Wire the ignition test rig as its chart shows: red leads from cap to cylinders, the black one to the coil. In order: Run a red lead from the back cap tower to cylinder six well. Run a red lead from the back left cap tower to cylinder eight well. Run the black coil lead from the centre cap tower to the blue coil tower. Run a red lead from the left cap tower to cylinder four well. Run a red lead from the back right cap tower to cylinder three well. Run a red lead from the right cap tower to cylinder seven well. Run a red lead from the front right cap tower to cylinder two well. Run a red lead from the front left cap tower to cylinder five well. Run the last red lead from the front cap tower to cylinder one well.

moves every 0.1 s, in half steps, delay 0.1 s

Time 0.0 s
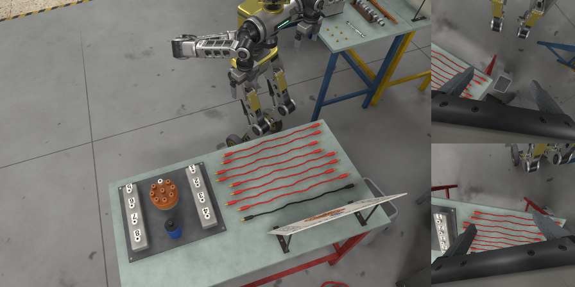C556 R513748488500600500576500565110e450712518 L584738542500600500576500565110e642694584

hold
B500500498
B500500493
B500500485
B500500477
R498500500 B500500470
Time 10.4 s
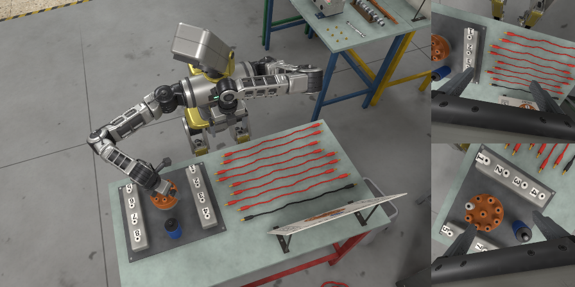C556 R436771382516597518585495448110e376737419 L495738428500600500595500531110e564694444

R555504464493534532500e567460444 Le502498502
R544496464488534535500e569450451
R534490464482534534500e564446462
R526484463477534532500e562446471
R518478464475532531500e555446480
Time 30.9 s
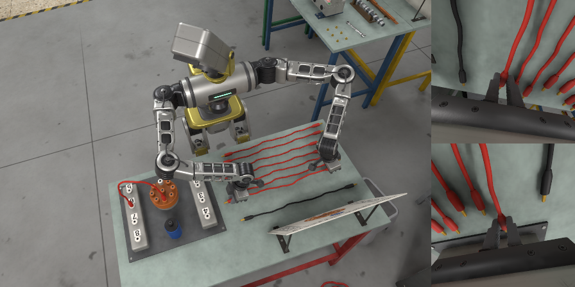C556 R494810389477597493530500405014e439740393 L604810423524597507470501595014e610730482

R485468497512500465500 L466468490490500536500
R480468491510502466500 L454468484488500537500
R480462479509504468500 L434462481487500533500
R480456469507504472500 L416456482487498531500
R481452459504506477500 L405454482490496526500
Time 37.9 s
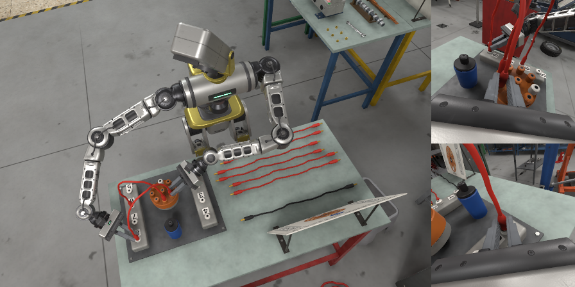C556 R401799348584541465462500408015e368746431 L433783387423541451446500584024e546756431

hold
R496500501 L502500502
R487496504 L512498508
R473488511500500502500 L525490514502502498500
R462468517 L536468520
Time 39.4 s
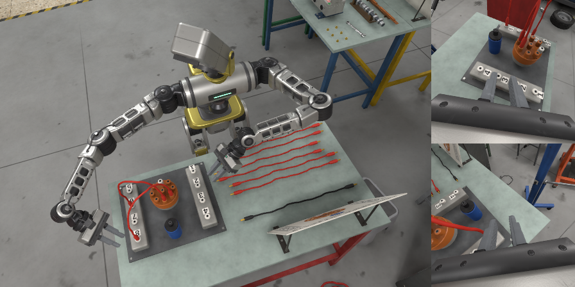C556 R399766334567571476476490403024e377735417 L478771396436567461450503587024e580722441

R563482477502490534500 L617516506514506473500
R569492486502490532500 L617518508514506473500
R572502493502490532500 L619518506513504471500e538492544
R576510503500488533500 L619520506513504471500e529488540
R579516509502488532500 L617520506513504471500
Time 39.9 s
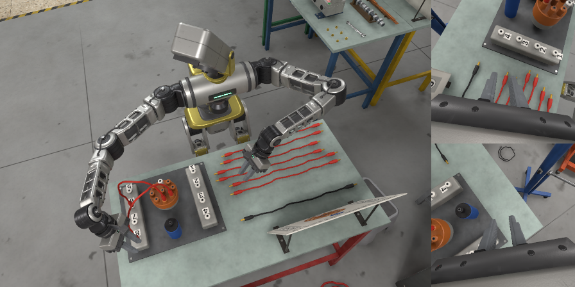C556 R417762328543589483490486401024e387729408 L510776398454584472455505589024e593718454

R584524516501490530500 L617522506514504473500
R587530521501490528500 L617522506514504473500
R588536527501490528500 L617524508513502471500
R588540529503492528500 L615524508513502471500
R589544533503492526500 L611524505512504474500e509496519
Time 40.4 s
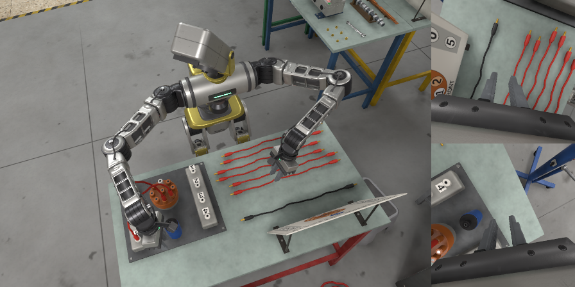C556 R442770334514598488505487401024e399727401 L544782400479597485460505592024e601718464

R590544537500490524500 L607524506512504476500e506496513
R588544539500492524500 L603524506512504476500e506500511
R586546540502492522500 L601528507510504476500e505504507
R585548542502492522500 L598528505510502476500
R583548544501494520500 L596528505510502478500
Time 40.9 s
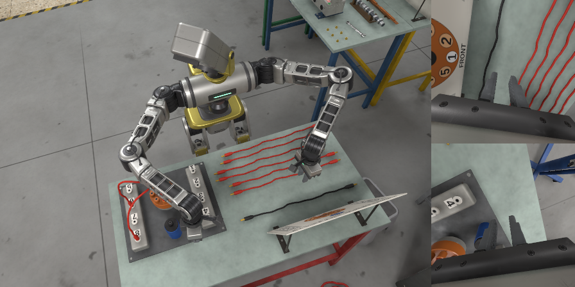C556 R464781342494599489514490402024e412729396 L570788401498600495465504594024e602718467

R583546546501494520500 L594528506510504478500
R584546548501494520500 L592528506510504478500
R584544550501494518500 L590530506510502478500
R582544551501494518500 L590532506508502478500
R580542553501494518500 L592532506508504478500e496508490
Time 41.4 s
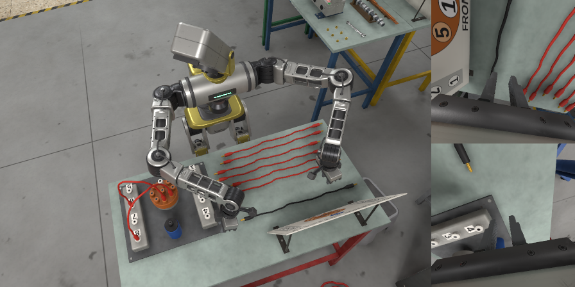C556 R487794355476597490521495402024e436733393 L596796403519598504468502595024e603721467

R580540553501492516500 L590534504508504478500
R571536548500494514500 L580530502509504480500
R560530542500496512500 L566526505507502484500e501532492
R544522531499496508500 L549518504504502487500
R532514521499498506500 L535514504503502491500
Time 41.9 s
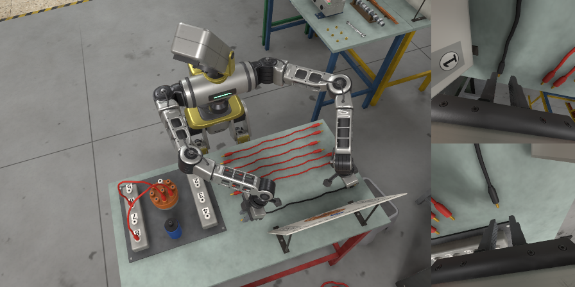C556 R507804368462592489527500404024e461739399 L618804403536593511471500596024e602726464

R516508511 L518508499
L506502499502500498500
hold
hold
R500516500500498500500 L498516500
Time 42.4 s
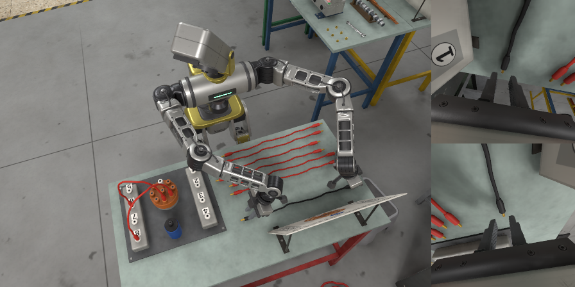C556 R511806371460591488528500404024e467741402 L623806404540591513472499596024e602728463

R502532500 L498534502498500500500
R502540500 L500542502
R502538500 L500540500
R500534502 L500534500
R500524500 L500524500
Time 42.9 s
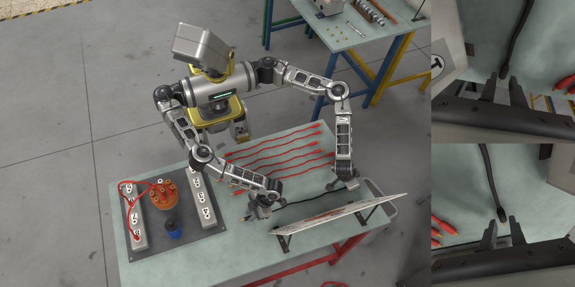C556 R511814371460591488529500404024e469745404 L623814404540591512472500596024e601732462

R500514500 L500512500
hold
hold
R500498500500500500476 L500500500500500500476
hold
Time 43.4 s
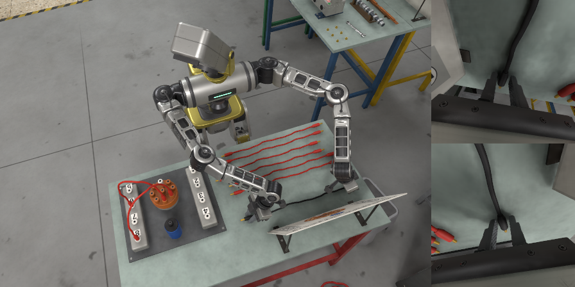C556 R511817371460591488529500404024e470747404 L623817404540591512472500596024e601734462

hold
hold
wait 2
R502484500503500493500 L498484498497500507500
R502468500506500487500 L496468499494500513500
R498464500506500479500 L493462497494500521500
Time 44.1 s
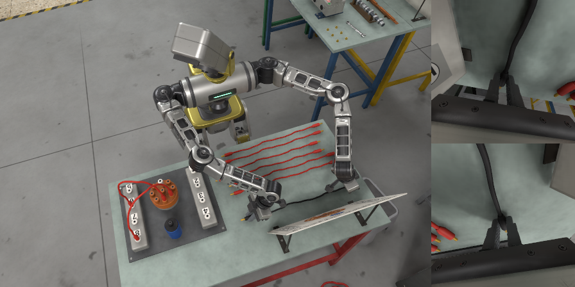C556 R512814371464593490529500404014e466745402 L623814404536593510472501596014e602732464

R496468501507500472500 L487466496493500528500
R493468497511500468500 L483468495491500532500
R491466495512500465500 L476466492490500534500
R485466497512500463500 L463468488488500537500
R477462498510502464500 L451468484488500537500
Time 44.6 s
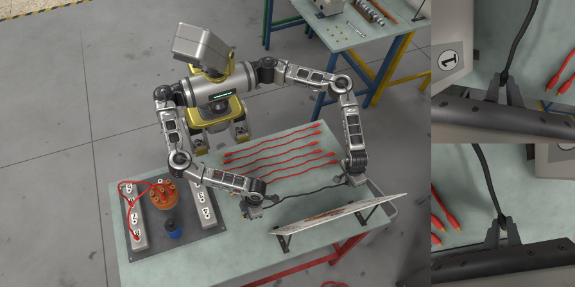C556 R510806370490599497529500404014e450741395 L618806402510599503472500596014e605731469

R467448506508504466500 L428462482490498534500
R460430515505508471500e400476495 L409456479489496530500
R458420526502510475500e403470503 L401456477490496524500e501486504
R457416532500512478500e410470510 L399458477491494520500e498480498
R453416533500512480500 L395460478491494518500
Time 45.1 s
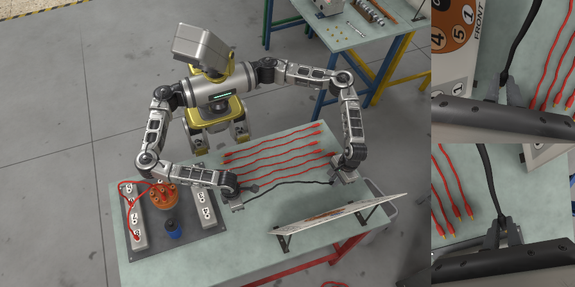C556 R499786375521598499521495402014e418735394 L593794397481598492468502595014e606728472

R449418531501512482500 L393460478491494516500
R445422532501512482500 L394462476491494518500
R441426533499514482500 L394464476491494518500
R438430531499514482500 L394468476491494518500
R436434531499512482500 L392468476491494518500
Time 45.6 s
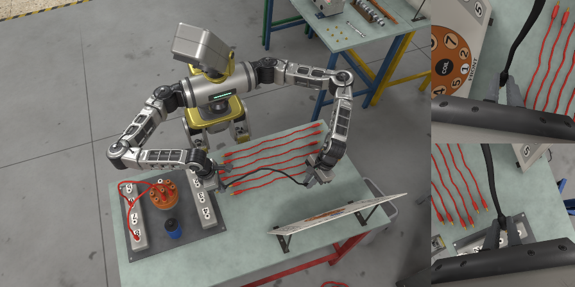C556 R485767383537593495509491401014e399731401 L567785391468593483463504593014e605726470

R432440530500512480500 L392470476491494518500e485490474
R430444531500512480500 L392472476491494518500e483486473
R428450531499514482500 L392472476491494518500
R428454529499514482500 L392476476491494518500
R428462527500512480500 L390478477489494518500
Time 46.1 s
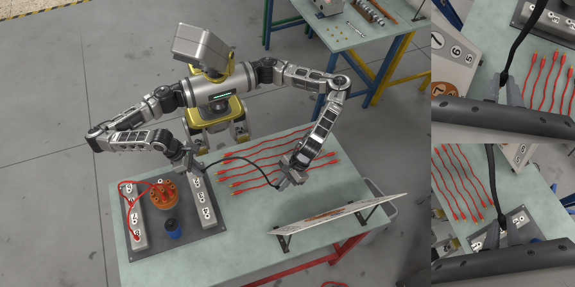C556 R467751392552584487495489401014e376729419 L537777385455585474457504590014e600724462

R427468525500512480500 L390478477489494518500
R427476525499512480500 L390478477491494518500
R427482525499512480500 L392480474491492518500e460490456
R428492521499514480500 L392482474489492518500e456488457
R430500516499514480500 L392484476489494518500e449492454
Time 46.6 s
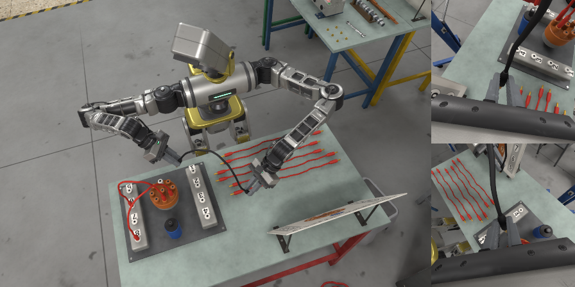C556 R445744400567571478479490403014e358733456 L504771378442573463450504586014e588722448

R431510514499512480500e492526615 L392486476489494518500e443494453
R431518512499512480500e503532607 L390488475489494520500e437492454
R434528505499514480500 L390492475491494520500
R437538501499514480500 L392494476491492518500
R440548496499512480500 L394496476489492518500
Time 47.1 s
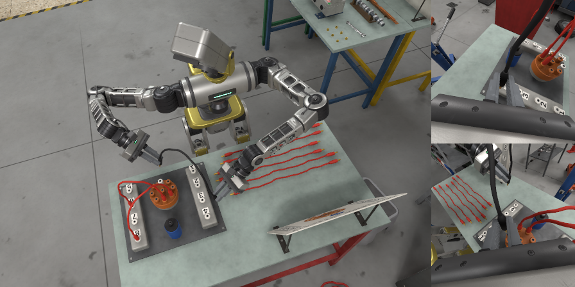C556 R428749403575558469467493406014e359739480 L477768373434560455445502583014e574721438

R443558490499512482500 L392498474489494518500
R450570482499512482500e514532536 L394502472491494518500
R462574478499512484500e511534518 L397506469491492516500
R489566473500510488500 L411516467492494512500
R516554473501506494500 L429524464495496507500
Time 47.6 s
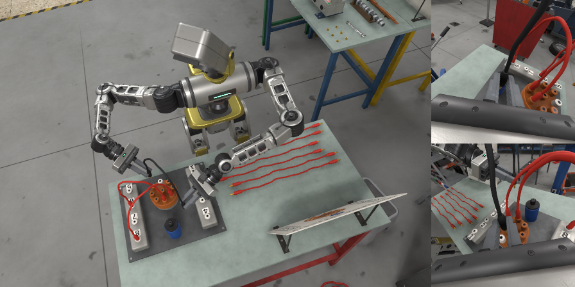C556 R416768398580543459455499411014e363748492 L445770365428544446440500580014e548734428

R534540474500502498500 L449528462e430518494
R539530479 L462528466e437506497
R534520484 L473520474e449500499
R523512490 L482514481e466498502
R511506496 L492508489e482502501
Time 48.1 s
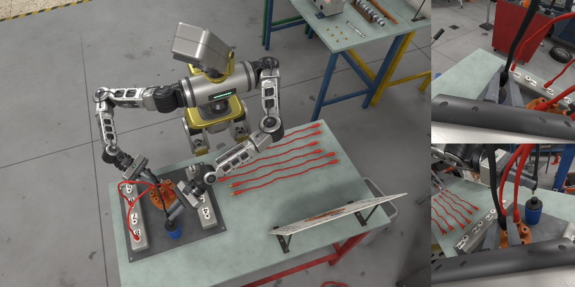C556 R424775393580542458454499411014e361748486 L435775359428542445440499580014e535736427

R504502497 Le496504501
L502498498
hold
hold
R498510502500500498500 L500508500498500500500
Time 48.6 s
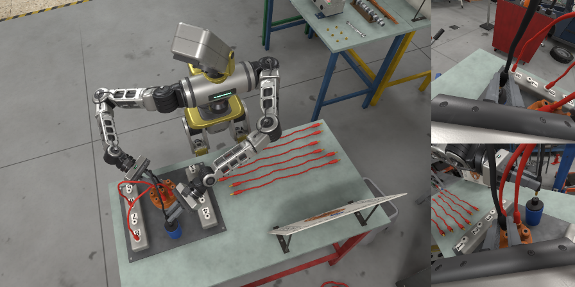C556 R425776392580542458454499411014e361748484 L434776357428542445439500579014e532736427

R498520502 L502518502
R500522500 L502524500498500502500
R500520500 L500520500
R500512500 L500512500
hold
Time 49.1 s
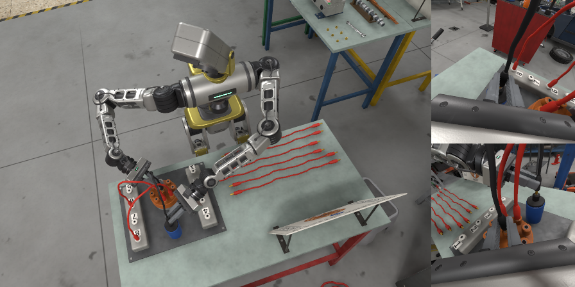C556 R425780392581541458454499411014e361749484 L435780358427541445440500580014e533741427

R500504500502500500500
hold
hold
R500502500
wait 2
R500514500 L500516498
R500526500 L500526500e494512501
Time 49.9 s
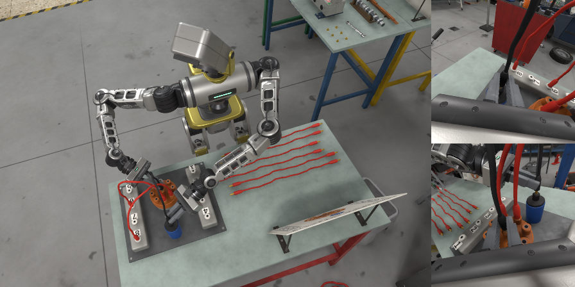C556 R425780392581541458454500411014e361749484 L435780358427540445440500580014e533742427

R500532500 L500534500e496518503
R500532500 L500534500e494518503
R500530500 L500534500e492512501
hold
hold
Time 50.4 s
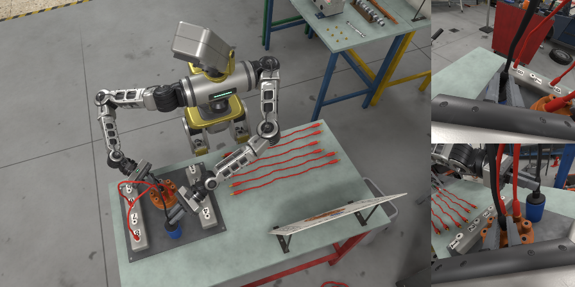C556 R425783392581539457454499411014e361750484 L435783358427538444440500580014e532745428

hold
R500512500 L500512500
R500502500e498496498 L500502500
R500500500 L500500500
hold
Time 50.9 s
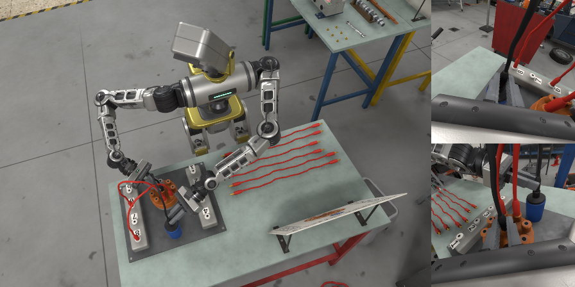C556 R425783392581540458454500411014e361751484 L435783358427540445439500580014e533744428

L500498500
hold
hold
hold
hold
R498498502
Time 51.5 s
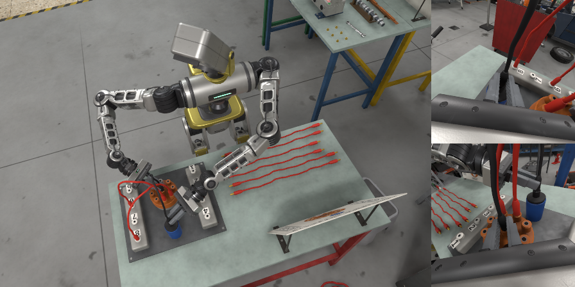C556 R425783392581541458454500411014e361750484 L435783358427541445439500580014e532743428

hold
hold
R498498502500500500510 L500498500500500500510
R498498502500500500507 L500498500500500500507
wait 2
R494500503 L507502505
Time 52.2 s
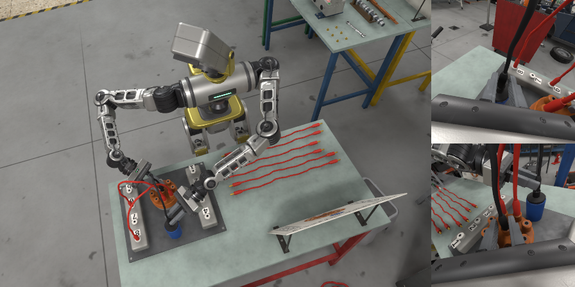C556 R425783393581541458454500411021e361750485 L434783358427541445439500580021e532742428

R481494509500500502500 L516496511
R470480513 L528480519
R461458519 L535460526502500498500
R461438523501500504503 L546446531501500496503e565462501
R468420526501496508500 L559440536503500493500e572442504
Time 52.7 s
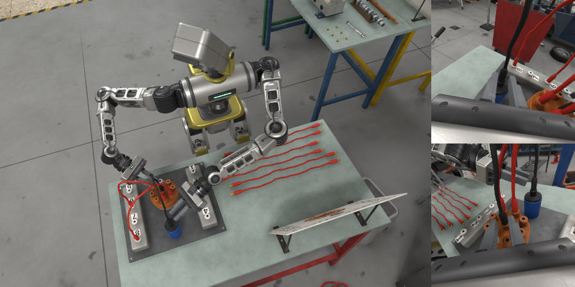C556 R419778396580542458454500411021e363749490 L440778361428542445439500579021e541743427

R486416527501492516500e501488508 L576456539506502489500e577432511
R508422525501488526500e493468495 L590482539511502484500e574426519
R524434522500486533500 L598502538515504479500
R532442519502484532500 L600510537514504477500
R535448514502484532500 L600512539514504477500
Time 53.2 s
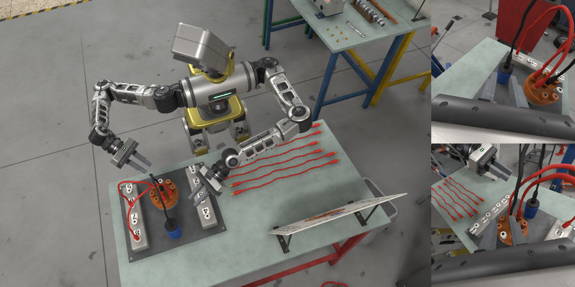C556 R418756403573559465463491408024e361739489 L464770372434556450441502581024e565722433

R539456512500486533500 L602514539516504477500
R540464507500486533500 L604514539516504477500
R543472505502486532500 L605514541514504477500
R547480500501486530500 L607516540514504475500e557484545
R550488497501486530500 L606516538514504475500e551482546
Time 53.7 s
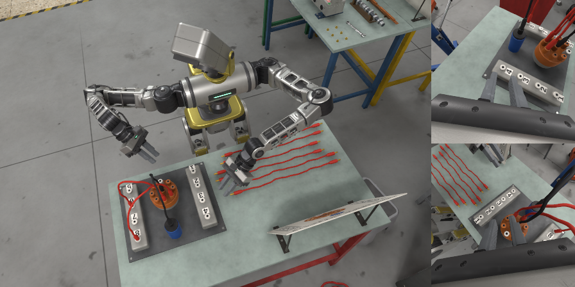C556 R427746405557578474478484404024e358733473 L489773382445572459444504582024e579717442

R552496495501486530500 L604516539516502477500
R553502491501486528500 L604518539516502477500
R557510488499486529500 L607518540514504477500
R559516488499488529500 L607518540514504477500
R563522487501488528500 L607520540516502477500e533492547
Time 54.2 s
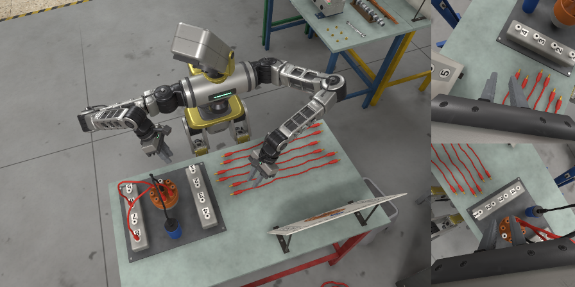C556 R443746403533592481497481402024e367731431 L520777393463588471447506585024e595715457

R564528485501488526500e583494392 L606520538516502475500
R566536482501488526500 L606522538514504475500
R568540482501488526500e589490419 L605522541514504477500
R570544482500488524500e588478436 L605522541516504477500
R572548481500490524500e582464449 L604524539514502477500
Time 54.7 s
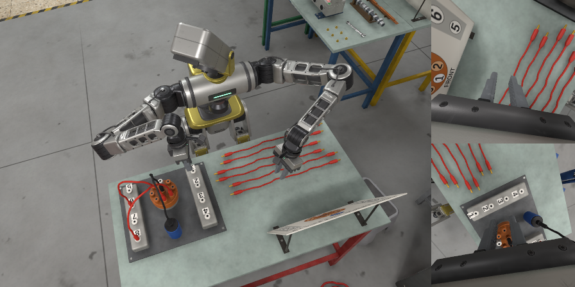C556 R459754399513598485511483402024e386730409 L546782403480596483451506587024e601714467

R572554481500490522500e588468456 L604524539514502477500
R573558479500490522500e596486459 L604526539514502477500
R576562481500490520500e602488466 L602526537514504477500
R576566481500490520500e603492474 L600528537514504477500
R576564481501490520500 L600528537512502478500
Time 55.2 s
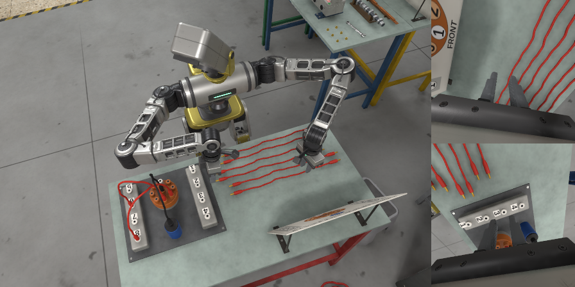C556 R479769393492599485524488404024e412723396 L574789413501600496454504589024e606716477

R576566483501490518500 L598530536513502480500e513526526
R575570485501490518500 L595532534513502480500e512528524
R575570485501492516500 L593532534513502480500e510526521
R575570485501492516500 L591532535513504480500e510530521
R575570487501492516500 L591534535513504480500e507526519
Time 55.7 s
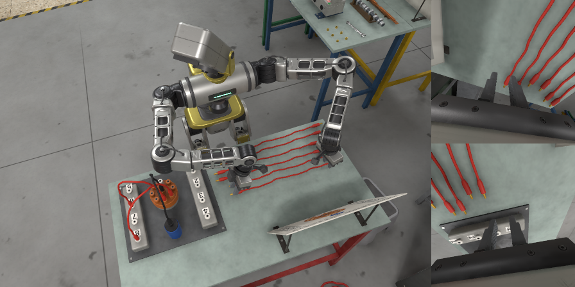C556 R499787388474595485533494406024e441728394 L601797422520598507457502590024e610722485

R571566490500492514500 L587532531511502480500e505518515
R561558491500494510500 L574528528509502482500e504522513
R548546494499494508500 L557522523508502486500
R535536494501496506500 L544516517505500491500
R522524496 L526510510503500493500
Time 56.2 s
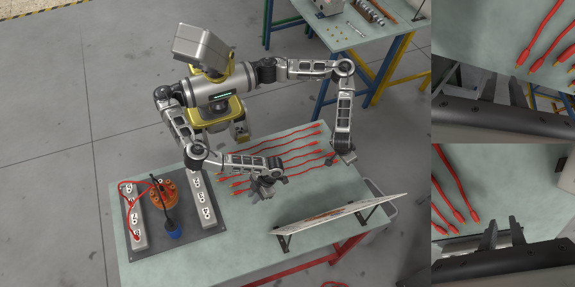C556 R516803385463591483540499408024e467738401 L622805430536592516460500591024e611728489

R510510498500498500500 L511504504
hold
hold
hold
hold
hold
